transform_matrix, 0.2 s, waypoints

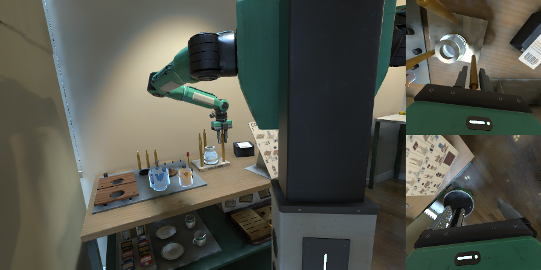R 480 -369 472, 0 0 -100, 0 -100 0, 110. L 607 259 148, 1 0 -100, 51 -86 0, 28. Base. Camera -578 164 461, 96 17 -22, 16 -98 -7
right matrix: 1.000 0.000 -0.002 0.480 0.000 -1.000 0.001 -0.369 -0.002 -0.001 -1.000 0.472; gripper: 0.110
left matrix: 0.858 0.513 0.007 0.607 0.513 -0.858 0.004 0.259 0.008 0.000 -1.000 0.148; gripper: 0.028
base: 0.000 0.000 0.000

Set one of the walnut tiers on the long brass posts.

right matrix: 1.000 0.000 -0.001 0.480 0.000 -1.000 0.000 -0.369 -0.001 0.000 -1.000 0.471
left matrix: 0.858 0.513 0.008 0.607 0.513 -0.858 0.004 0.259 0.009 0.001 -1.000 0.163
